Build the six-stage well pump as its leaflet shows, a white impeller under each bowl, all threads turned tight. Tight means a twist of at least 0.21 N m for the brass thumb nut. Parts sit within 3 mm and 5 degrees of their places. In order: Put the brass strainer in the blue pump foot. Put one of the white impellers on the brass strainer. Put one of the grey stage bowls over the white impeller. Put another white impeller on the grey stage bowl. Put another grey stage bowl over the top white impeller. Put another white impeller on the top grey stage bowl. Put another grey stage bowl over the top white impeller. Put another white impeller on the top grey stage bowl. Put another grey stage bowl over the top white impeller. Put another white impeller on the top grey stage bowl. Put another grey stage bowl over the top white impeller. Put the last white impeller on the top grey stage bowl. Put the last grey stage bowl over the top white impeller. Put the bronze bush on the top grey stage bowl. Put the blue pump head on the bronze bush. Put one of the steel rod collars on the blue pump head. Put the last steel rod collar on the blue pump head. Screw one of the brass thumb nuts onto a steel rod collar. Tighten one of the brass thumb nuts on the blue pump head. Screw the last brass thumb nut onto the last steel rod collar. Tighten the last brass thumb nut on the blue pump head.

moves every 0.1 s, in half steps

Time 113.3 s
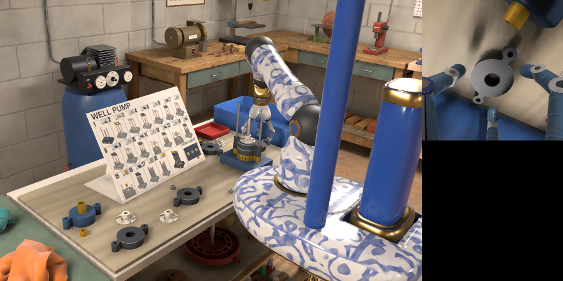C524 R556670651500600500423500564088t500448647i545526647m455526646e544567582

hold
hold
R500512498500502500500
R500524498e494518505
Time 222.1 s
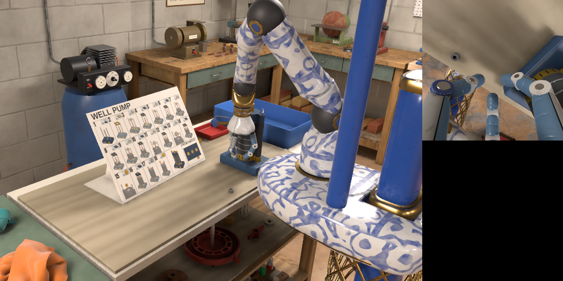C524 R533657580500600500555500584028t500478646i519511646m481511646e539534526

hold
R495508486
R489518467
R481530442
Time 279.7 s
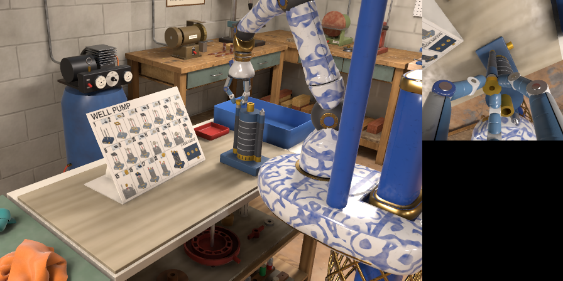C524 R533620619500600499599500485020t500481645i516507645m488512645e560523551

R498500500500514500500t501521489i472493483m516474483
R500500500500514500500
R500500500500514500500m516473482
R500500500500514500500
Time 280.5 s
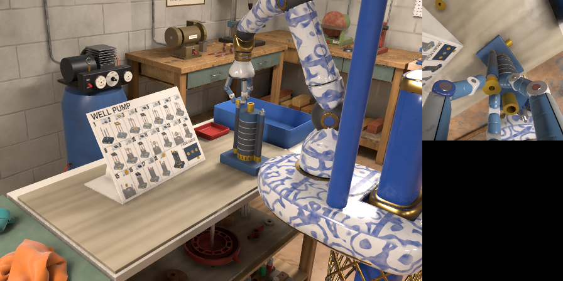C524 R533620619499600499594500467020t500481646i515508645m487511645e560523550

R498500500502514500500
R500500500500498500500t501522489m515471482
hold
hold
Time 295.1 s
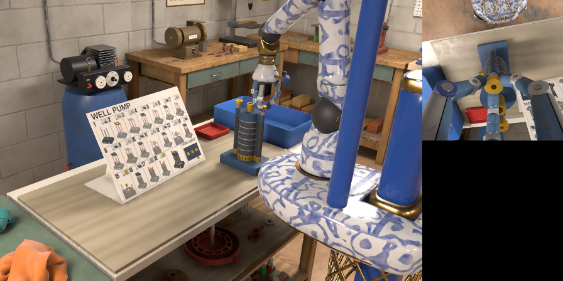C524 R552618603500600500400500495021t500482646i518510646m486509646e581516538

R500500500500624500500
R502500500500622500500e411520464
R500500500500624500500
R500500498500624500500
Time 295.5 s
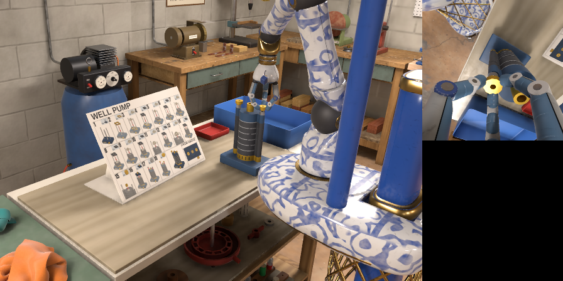C524 R553618602500600500425500566022t500481647i517510646m485509646e564520530

R500500498500624500500
R500500498500622500500
R498500498500622500500e411552483
R498500498500622500500
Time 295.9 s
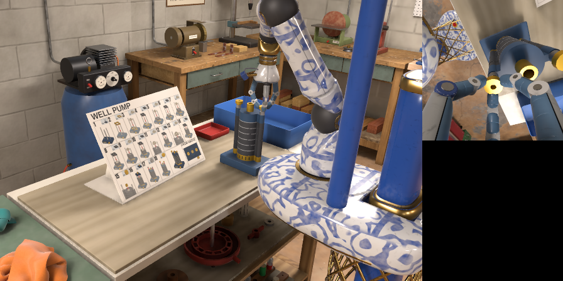C524 R553618602500600500515500599022t500482647i517510646m485509646e546529526

R498500500500624500500
R498500500502624500500
R498500500502622500500
R498500500500622500500e437568507
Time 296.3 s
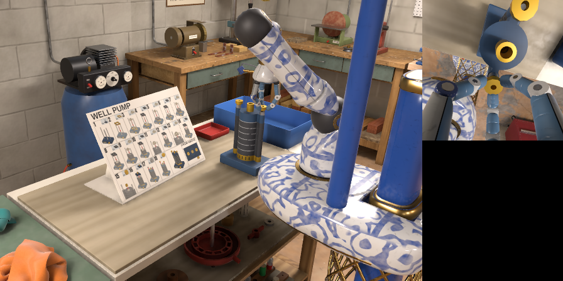C524 R552618602500600500586500551022t500482646i517511646m485510647e531541524

R498500500500624502500
R498500500500624500500
R498500500500624500500
R498500500500624500500e456568520
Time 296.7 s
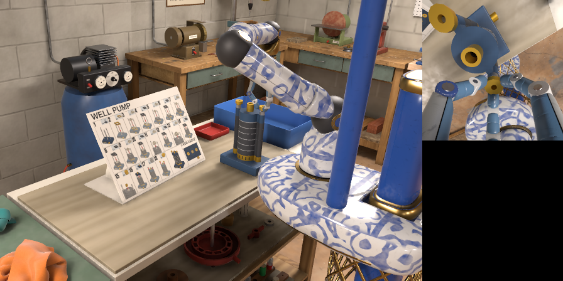C524 R552618602500600500594500465022t500482646i517511646m485510647e520555527

R498498500500622500500
R498500500500604500500t501504499i492496497m505497498
R498500500500562500500t500501500i499500500m500499500
R500500500500526500500t500499500i500501500m499500500
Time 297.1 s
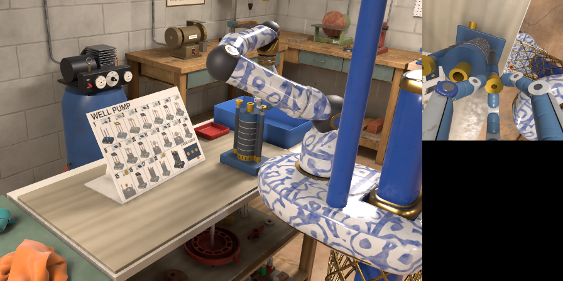C524 R552618602500600500557500418023t500482647i519511647m485510647e514566530

R500500500t500499499i500501499m498501500
Rt500498499i500501499m497501500
Rt500497500i501502500m497502500
Rt500494500i503503500m494503500
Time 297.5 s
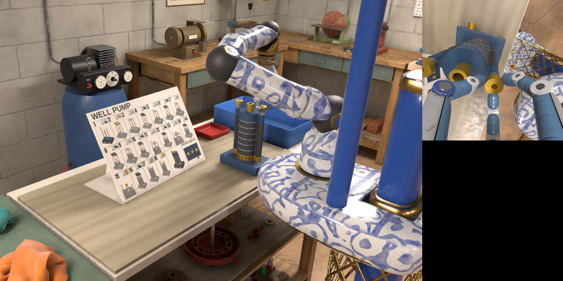C524 R552618602500600500556500417028t500479646i521513647m482511647e514566530

Ri504502500m495502500
Ri502501500
R502500500500478500500i500499500
R502500500500434500500e515470491
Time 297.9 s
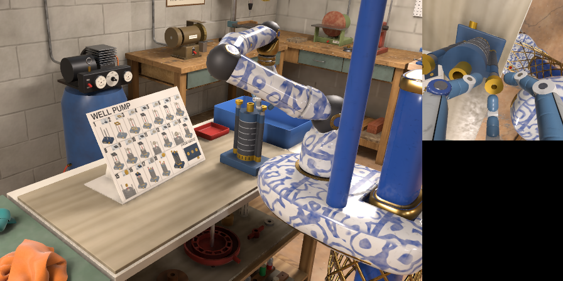C524 R552619602500600500560500420036t500475646i523514647m478513647e514565530

R504500500500396500500
R506500502500380500500
R504500502500378500500e539436485
R502500500500378500500
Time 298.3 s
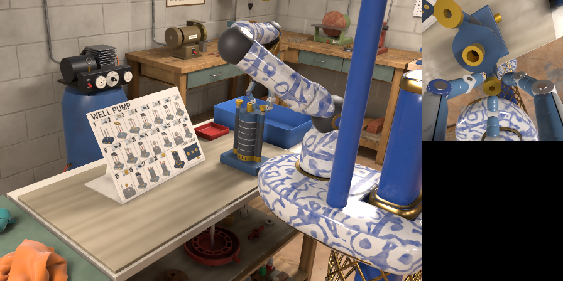C524 R553619602500600500600500498035t500475646i522513647m478513647e521553527

R500498500500378500500
R500498500500378500500e553438490
R502500500500378500500
R500500500500378500500
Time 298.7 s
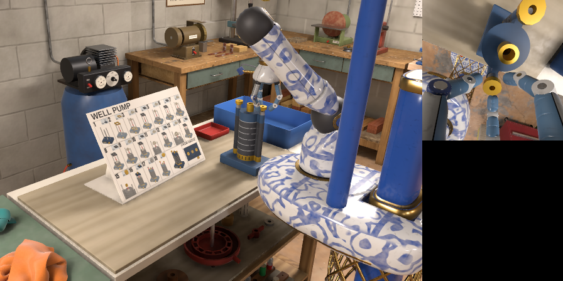C524 R553619602500600500566500575035t500475646i522513647m478513647e532540525

R500498500500378500500
R500498500500378500500e568446502
R500500500500378500500
R500500500500380500500
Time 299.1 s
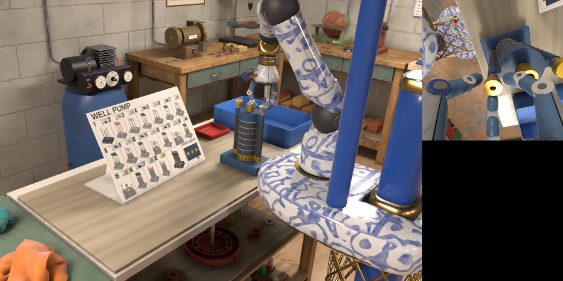C524 R552619602500600500484500599036t500475646i522513647m478513647e547528526

R502500500500378500500
R502500500500380500500
R500500500500380500500e582468523
R500498500500380500500
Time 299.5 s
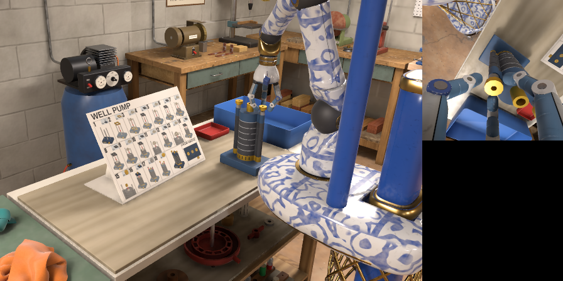C524 R553619602500600500414500551036t500475646i522513647m478513647e565519531

R500498500500380500500
R500500502500378500500
R500500500500380500500
R498500500500380500500
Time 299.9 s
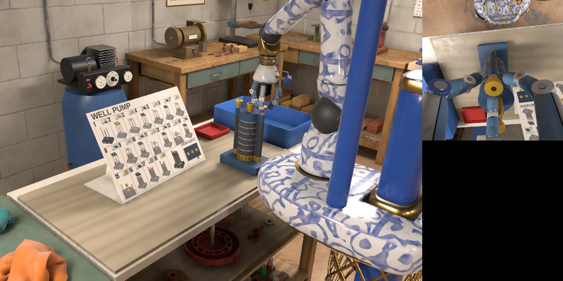C524 R553619602500600500403500477036t500475646i522513647m478513647e584516538

R500500500500380500500t500504500i495497500m504497500
R498500500500378500500
R500500500500400500500t500504500m504497500
R502500500500446500500t500504501i497498500m504498500
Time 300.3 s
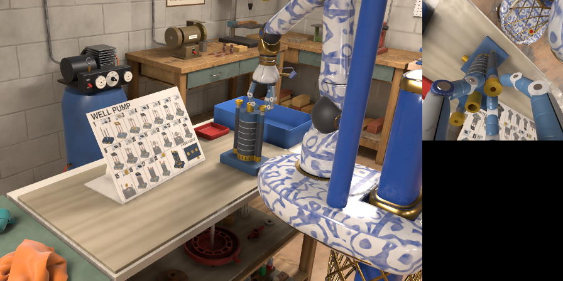C524 R553619602500600500455500411027t500479646i518510647m481510647e586516539

R500500500t500504499i494496497m507497497
Rt500511495i485491492m516491492
Rt500512493i482490489m519490489
R500500500500522500500t500504497i491495495m510495495
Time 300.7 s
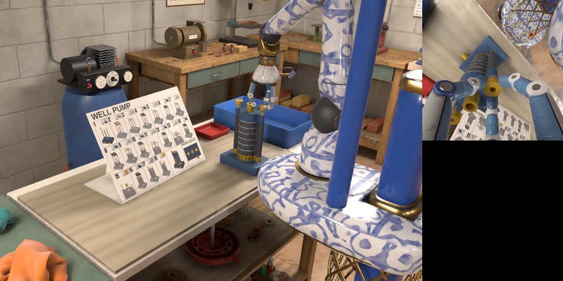C524 R553619602500600500456500410021t500482645i516508646m483509646e585516539

R500498500500566500500t500504498m510495495
R500498500500602500500t500506497i488495494m512493493
R502498502500616500500t500511495i483493491m517490490
R502498502500616500500t500514493i479491488m520488487
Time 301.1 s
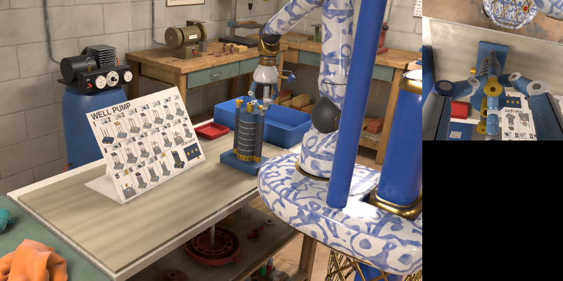C524 R552619602500600500413500451021t500482645i517508646m484510646e585516539

R500498502500616500500t500515492i476489485m522486485
R500498502500618500500
R500498502500618498500i475490486e508500503
R502498502500618498500t500515492i474490485m522485485e514500505
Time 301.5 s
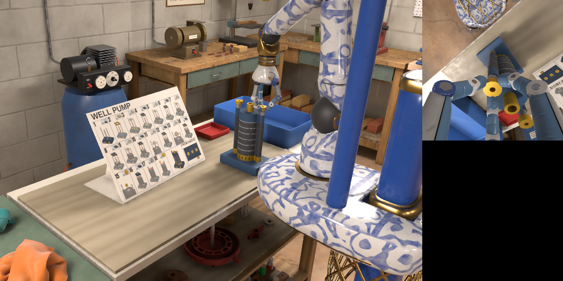C524 R552619602500600500409501542020t500482645i517507645m484509645e584516539

R504496502502618500500t500516492i475491485e506500500
R502498502502616500500e500498498
R502498502502618500500t500515492
R504498502500618500500
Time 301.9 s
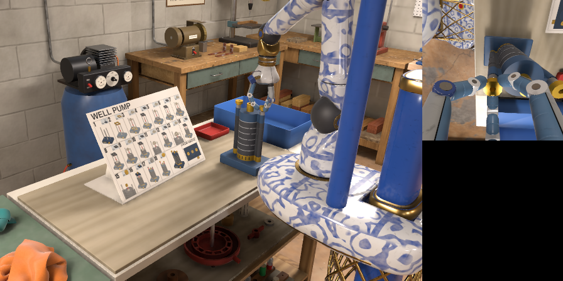C524 R552619602500600500471500596020t500482645i516507645m484509645e585516539

R502498502500618500500
R504498502500618500500
R504498502500618500500i474492485m521485486e473502486
R504498500500616500500
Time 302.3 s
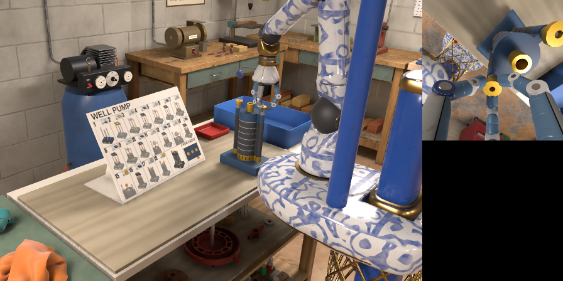C524 R552619602500600500553501585020t500482645i516507645m484508645e581516538

R502498500500618498500
R504496500502616498500t500517491m522486485
R504496500502616498500
R502496498500618500500
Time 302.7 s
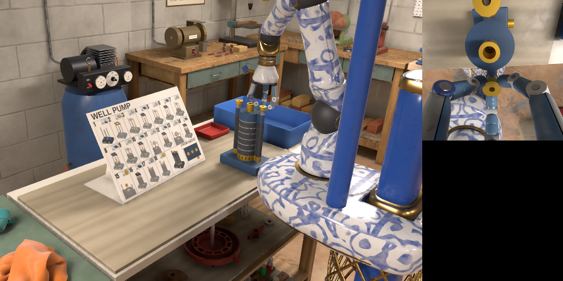C524 R552619602500600500598500518020t500481645i515507645m483508645e565519531

R502496498500618500500
R502496498500618500500
R502496498502616500500
R500496498500618500500e423550486
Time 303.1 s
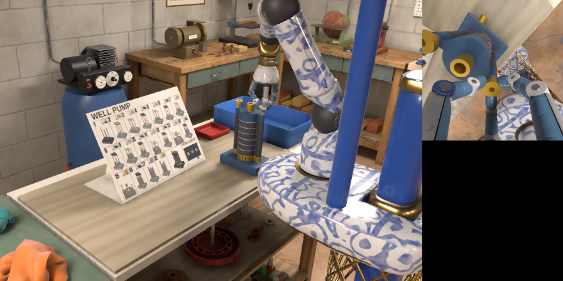C524 R553619602500600500585500447020t500482645i515508645m482507645e547528526

R500496498500618500500
R500496498500598500500t500509496i486495493m514492493
R498496498500560498500t500501500i499499500m502499500
R498496500500524500500t500499500i501500500m499500500
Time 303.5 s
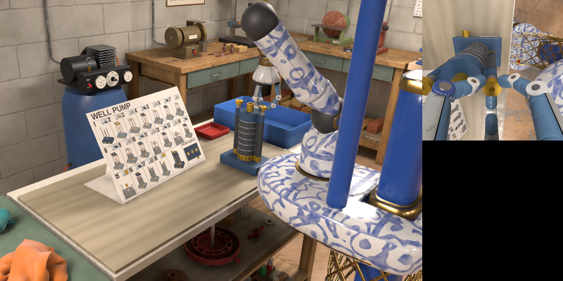C524 R553619602500600500532500405023t500480646i516508646m482508646e535537525

R500496500500506500500t500498500i501501500m499500500
R500498500t500498499i500501499m498500499
Ri501501499m498501499
Rt500499500
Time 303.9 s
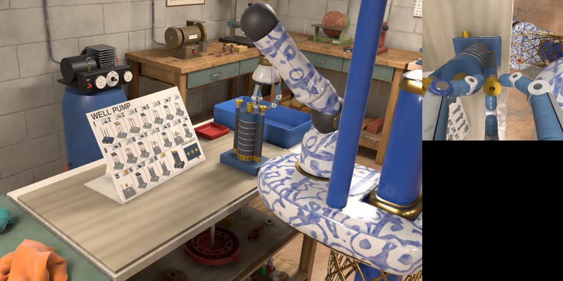C524 R553619602500600500530500405027t500478645i518509646m480509646e534538525

R500500500500478500500i500501499
R500500500500432500500t500501500
R502500500500392500500t500501500
R502500500500376500500e584440509
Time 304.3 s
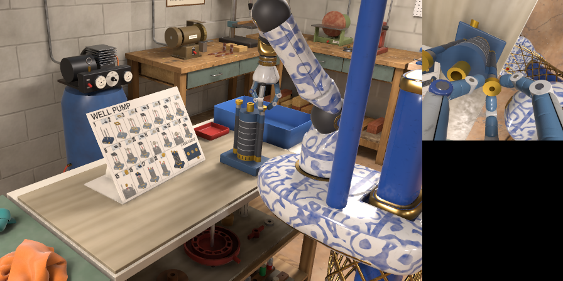C524 R553619602500600500567500426028t500479645i518510645m479510645e541532525

R500500500500376500500i501500500
R500498500500376500500
R500498500500376500500
R500500500500376500500
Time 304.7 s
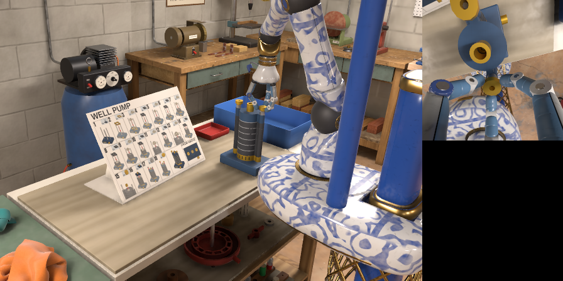C524 R552619602500600500598500518028t500478645i519510645m479510645e560521529

R502500500500376500500t500499500i501501501e595468534
R502500500498376500500
R502500500498376500500
R500500500500378500500t500499500i501501500m500501500
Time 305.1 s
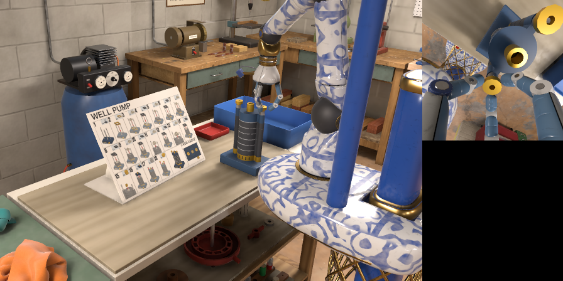C524 R553619602500600500557500582030t500477645i519511646m479510645e578516536

R498498500500376500500m500502501
R500498500500376500500
R500500500500376500500t500499501i502501501
R500500500498378500500t500498501m499501500
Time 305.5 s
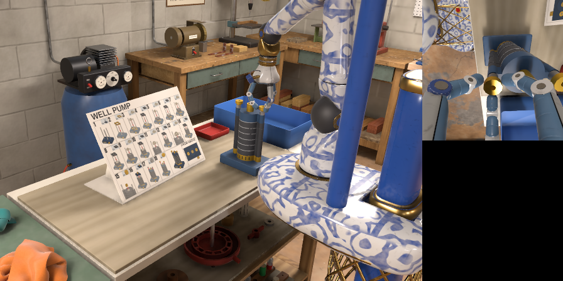C524 R553619602500600501461499592032t500476646i521512646m479512646e586516540

R500500500498376500500
R498500500498376500500
R500500500500376500500
R502500500500376500500
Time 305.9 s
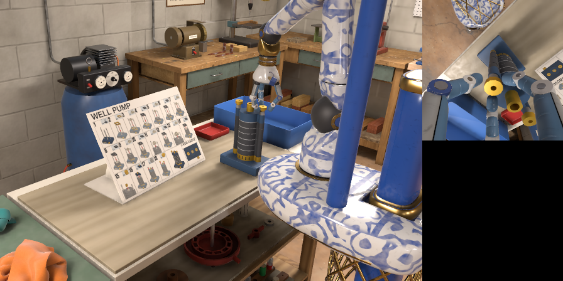C524 R553619602500600500408500538034t500475646i521512646m478512646e585516540

R500500500500374500500
R500500500498376500500
R500500500498374500500
R500500500500376500500
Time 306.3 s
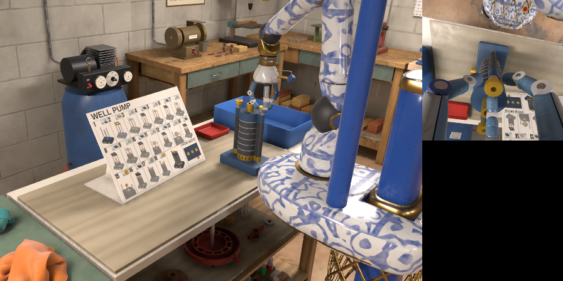C524 R553619602500600500419500442034t500475646i521512646m478512646e585516540

R500498500500376500500t500504500i496498500m504499500
R500498500500376500500
R500500500500398500500t500504500i496498500
R500500500500444500500t500504500i497498500m504498500
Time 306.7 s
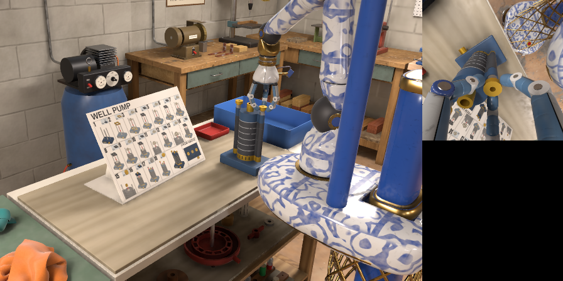C524 R553619602500600500483500401027t500479646i518510647m481511646e586516540

Rt500501499i497499499m502499499
Rt500509496i488493494m512493494
Rt500514493i482490489m519489489
R500500500500522500500t500509496i489493494m513493494
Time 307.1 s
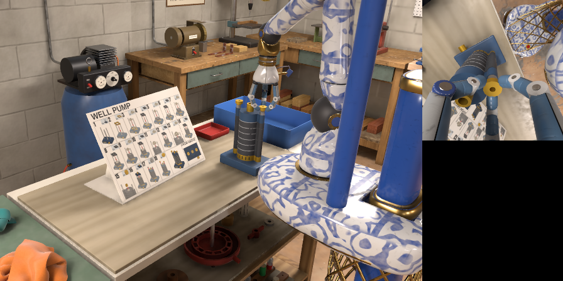C524 R552619602500600500485500401022t500481645i516509646m482509646e586516540

R500500500500568500500t500510496i486492493m515493493
R502498500500608500500t500512495i484491491m517491491
R502498500500624500500t500513494i482491490m518490490
R500500500502624500500t500514493i480489488m519488489
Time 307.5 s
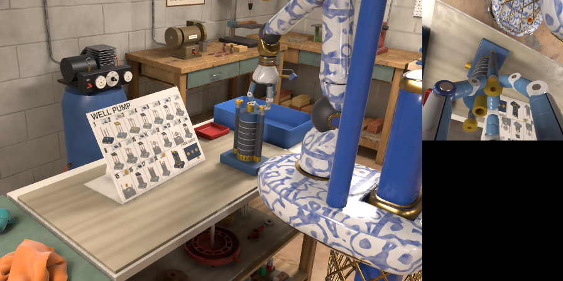C524 R553619602500600500421500438021t500482645i516509646m483510645e586516540

R500500500502624500500t500515492i478488486m521487487
R500498500500624500500t500516492i477488486
R502498502500624500500t500515492
R502498502500624500500i478489486m520488488
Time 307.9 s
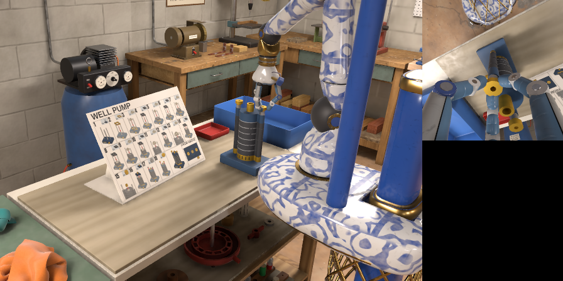C524 R552619602500600500402500522021t500482645i516508646m484510645e586516540

R502498502500622500500
R502498502500624500500
R502498502502624500500
R502498502502624500500
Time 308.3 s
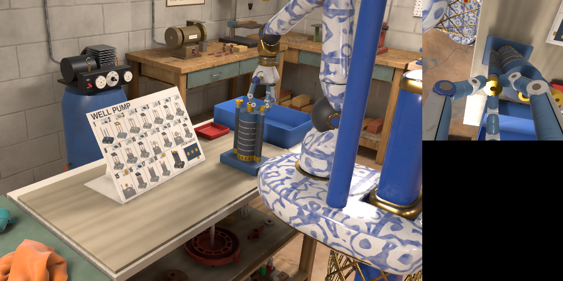C524 R552619602500600500455500589021t500482645i517508646m484509645e586516540

R502498502500622500500
R502498502500624500500i477490486m518488488
R502498502500624500500
R502498502502624500500
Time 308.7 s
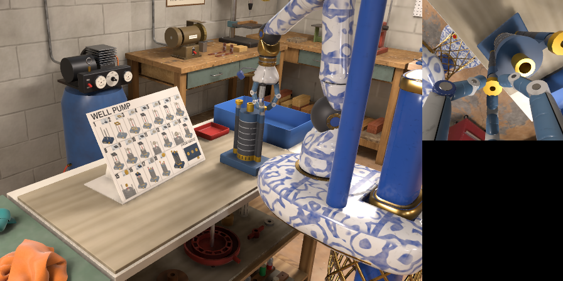C524 R552619602500600500542500591021t500481645i516508645m484509645e585516540

R502498502502624498500
R502498500500624500500t500517491i476490486m520489488
R502498500500624500500
R504498500500622500500t500518491i476489485m521489487
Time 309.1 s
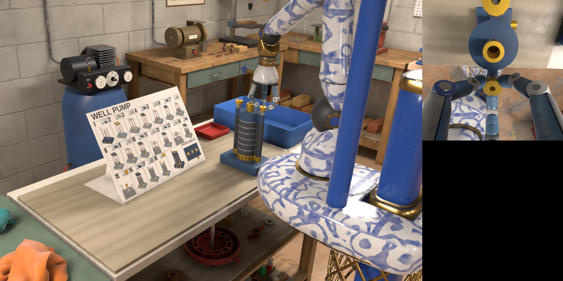C524 R552619602500600500593500536021t500481645i516508645m484508645e586516540

R502498500500624498500e494500496
R502498500500624498500
R502498500502624498500
R504498500502610500500
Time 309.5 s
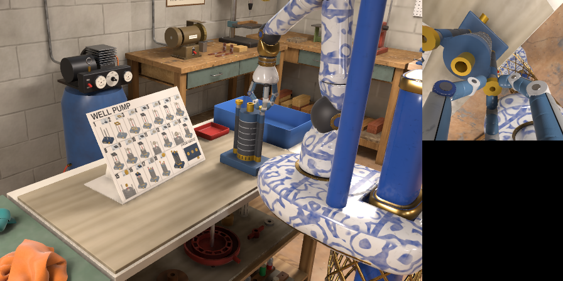C524 R552619602500600500581500441021t500482645i516508645m483508645e585516540

R502498500500582500500t500517491i477489486
R502500500500560500500e477500492
R502500500500550498500e450504476
R502498500500548500500e425510464
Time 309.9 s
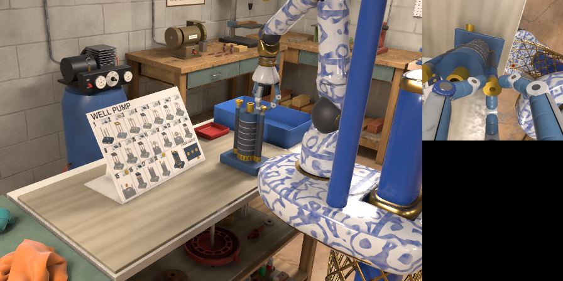C524 R552619602500600500548500412021t500482645i515509645m483508645e581516538

R502498500500544500500t500510496i487493494m513494494e421514463
R502498500500530500500t500501500i499499500m501499500e440512475
R502498500500516500500t500499500i501500500m499500500
Rt500499500i501501500m499500500
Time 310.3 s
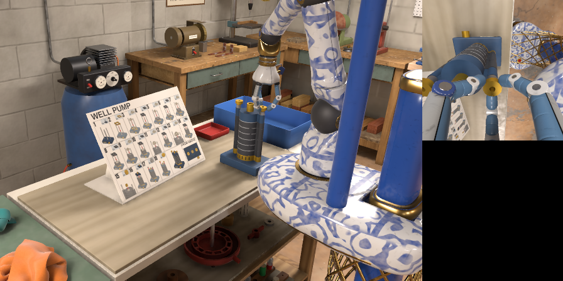C524 R553619602500600500530500405025t500480646i517509646m481510646e569518532

Rt500498499i501501499m499500499
Ri501501499m499501499
Rt500498499
R500500500500478500500t500499500i501501500e488504495
R500500500500432500500e494502498
